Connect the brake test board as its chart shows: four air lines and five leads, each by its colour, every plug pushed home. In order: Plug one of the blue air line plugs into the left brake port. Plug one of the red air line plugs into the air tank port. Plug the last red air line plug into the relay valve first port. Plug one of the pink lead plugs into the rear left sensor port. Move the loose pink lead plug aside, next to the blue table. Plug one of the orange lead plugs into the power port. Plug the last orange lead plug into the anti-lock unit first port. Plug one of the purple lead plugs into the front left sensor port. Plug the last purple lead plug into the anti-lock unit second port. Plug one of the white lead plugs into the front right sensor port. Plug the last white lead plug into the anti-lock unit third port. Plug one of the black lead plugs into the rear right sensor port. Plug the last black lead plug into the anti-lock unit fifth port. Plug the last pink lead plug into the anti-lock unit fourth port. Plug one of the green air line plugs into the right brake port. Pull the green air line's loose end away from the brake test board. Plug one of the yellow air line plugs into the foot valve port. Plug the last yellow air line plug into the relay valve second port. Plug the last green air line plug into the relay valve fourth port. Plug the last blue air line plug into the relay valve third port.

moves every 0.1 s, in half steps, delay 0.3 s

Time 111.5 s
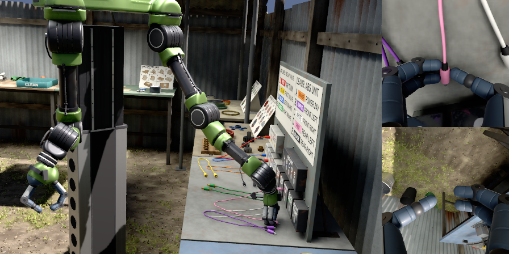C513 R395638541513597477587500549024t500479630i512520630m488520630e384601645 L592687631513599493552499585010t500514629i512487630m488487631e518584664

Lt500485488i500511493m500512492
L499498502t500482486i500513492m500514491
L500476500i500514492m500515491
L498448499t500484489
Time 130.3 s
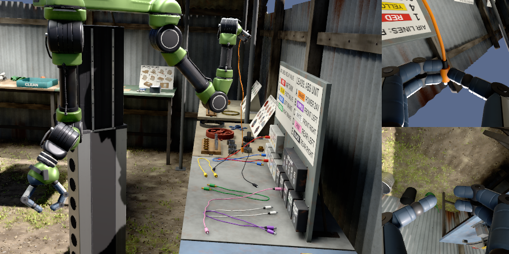C513 R395638541513597477587500549024t500479630i512520630m488520630e384601644 L570503778563533570449450570006t500511628i512488630m488489630e532578722

hold
hold
hold
hold
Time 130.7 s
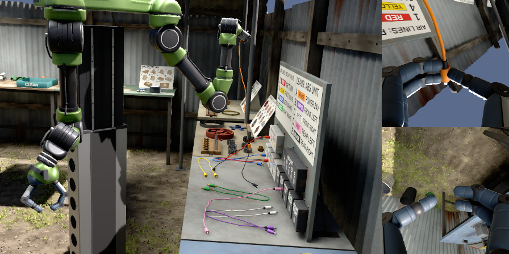C513 R395638541513597477587500549024t500479630i512520630m488520630e384601644 L570503778563533570449450570006t500511628i512488630m488489630e532578722

hold
hold
hold
hold
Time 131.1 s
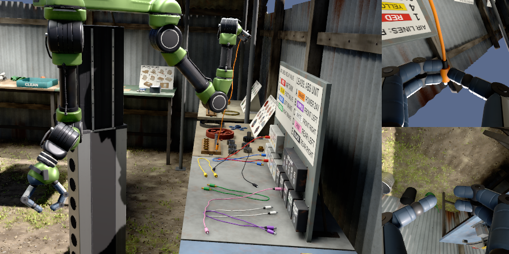C513 R395638541513597477587500549024t500479630i512520630m488520630e384601644 L570503778563533570449450570006t500511628i512488630m488489630e532578722

hold
hold
hold
hold
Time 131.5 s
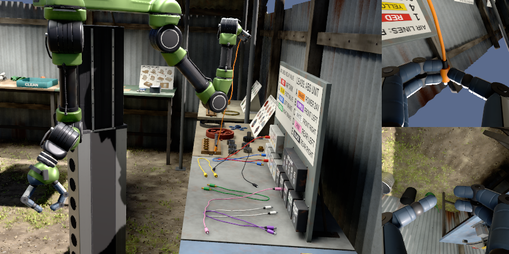C513 R395638541513597477587500549024t500479630i512520630m488520630e384601644 L570503778563533570449450570006t500511628i512488630m488489630e532578722

hold
hold
hold
hold
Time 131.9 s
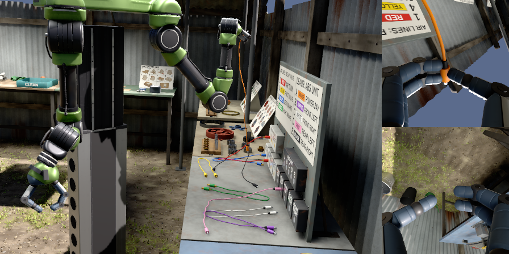C513 R395638541513597477587500549024t500479630i512520630m488520630e384601644 L570503778563533570449450570006t500511628i512488630m488489630e532578722

hold
hold
hold
hold
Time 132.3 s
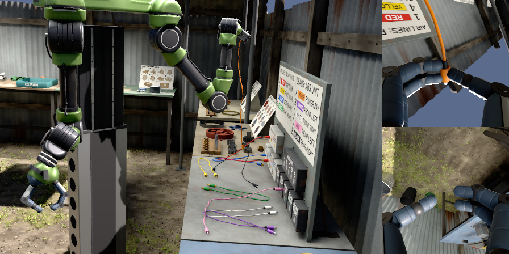C513 R395638541513597477587500549024t500479630i512520630m488520630e384601644 L570503778563533570449450570006t500511628i512488630m488489630e532578722

hold
hold
hold
Lt500487494i500516489m500516487
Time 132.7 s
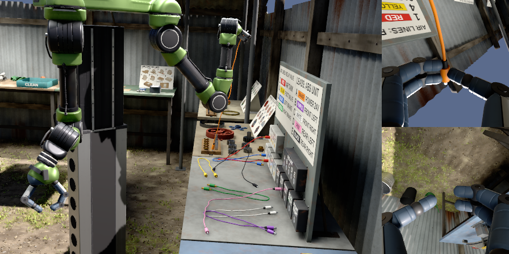C513 R395638541513597477587500549024t500479630i512520630m488520630e384601644 L570503778563533570449450570006t500511628i512488630m488489630e532578722

hold
hold
hold
hold
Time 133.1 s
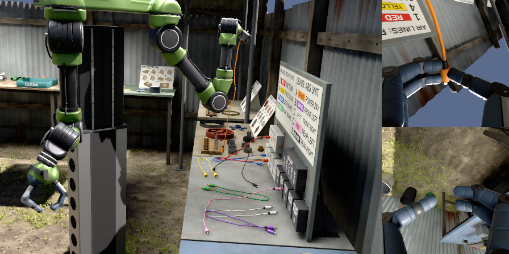C513 R395638541513597477587500549024t500479630i512520630m488520630e384601644 L570503778563533570449450570006t500511628i512488630m488489630e532578722

hold
hold
hold
hold
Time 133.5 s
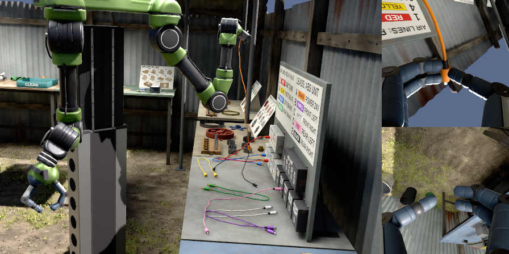C513 R395638541513597477587500549024t500479630i512520630m488520630e384601644 L570503778563533570449450570006t500512629i512488630m488489630e532578722

hold
hold
hold
hold
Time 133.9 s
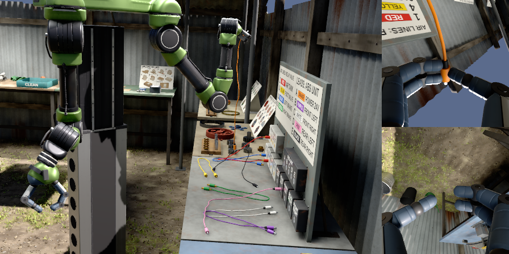C513 R395638541513597477587500549024t500479630i512520630m488520630e384601644 L570503778563533570449450570006t500512629i512488630m488489630e532578722

hold
hold
hold
hold
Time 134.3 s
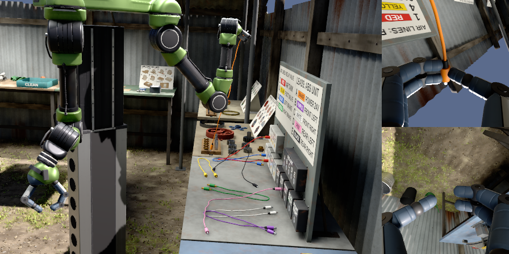C513 R395638541513597477587500549024t500479630i512520630m488520630e384601644 L570503778563533570449450570006t500512629i512488630m488489630e532578722

hold
hold
hold
hold
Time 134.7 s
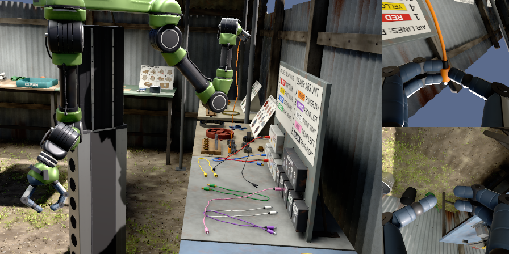C513 R395638541513597477587500549024t500479630i512520630m488520630e384601644 L570503778563533570449450570006t500512629i512488630m488489630e532578722

hold
hold
hold
hold
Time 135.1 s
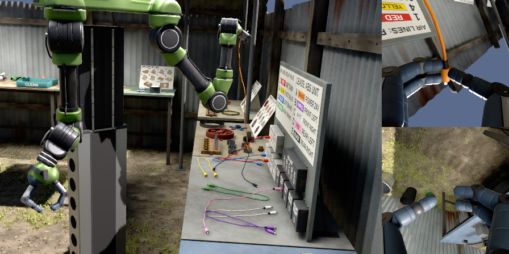C513 R395638541513597477587500549024t500479630i512520630m488520630e384601644 L570503778563533570449450570006t500512629i512488630m488489630e532578722

hold
hold
hold
hold
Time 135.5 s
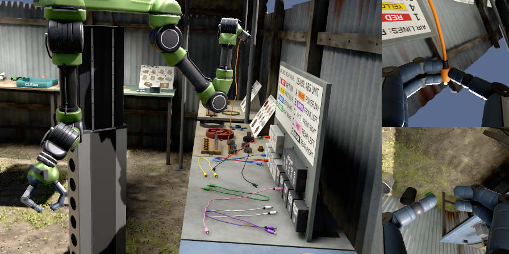C513 R395638541513597477587500549024t500479630i512520630m488520630e384601644 L570503778563533570449450570006t500512629i512488630m488489630e532578722

hold
hold
hold
hold
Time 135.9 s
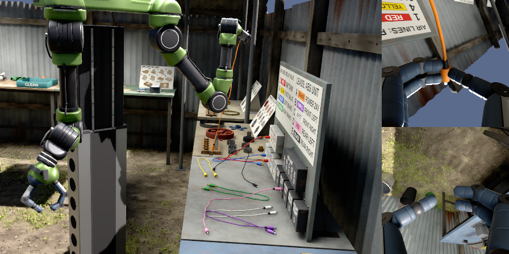C513 R395638541513597477587500549024t500479630i512520630m488520630e384601644 L570503778563533570449450570006t500512629i512488630m488489630e532578722

hold
hold
hold
hold
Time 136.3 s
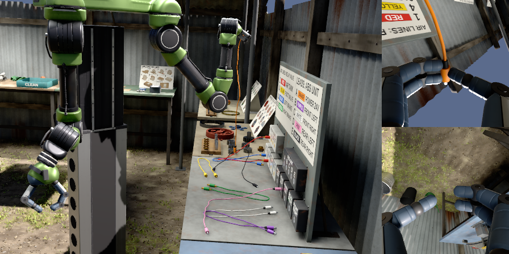C513 R395638541513597477587500549024t500479630i512520630m488520630e384601644 L570503778563533570449450570006t500512629i512488630m488489630e532578722

hold
hold
hold
hold
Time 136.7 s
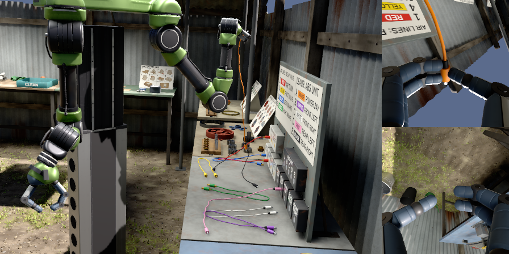C513 R395638541513597477587500549024t500479630i512520630m488520630e384601644 L570503778563533570449450570006t500512629i512488630m488489630e532578722

hold
Lt500486492i500515489
hold
hold
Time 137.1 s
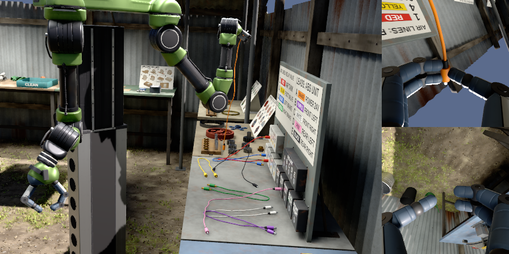C513 R395638541513597477587500549024t500479630i512520630m488520630e384601644 L570503778563533570449450570006t500512629i512488630m488489630e532578722

hold
hold
hold
hold
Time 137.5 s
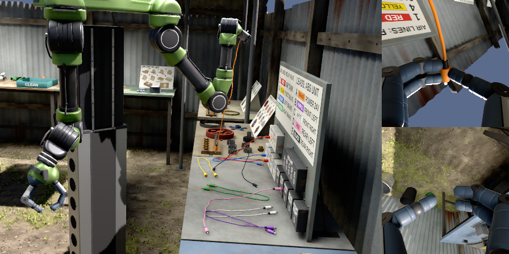C513 R395638541513597477587500549024t500479630i512520630m488520630e384601644 L570503778563533570449450570006t500512629i512488630m488489630e532578722

hold
hold
hold
hold
